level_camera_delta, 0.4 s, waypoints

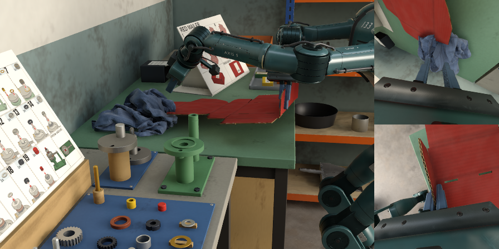R 281 434 1331, -13 92 -36, -94 0 34, 3. L -54 367 1358, -37 74 57, -45 39 -80, 30. Base. Camera 523, -1 34 94, 100 3 0

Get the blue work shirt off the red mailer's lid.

R502472503493500503497 L522500484540488459500 B500500500
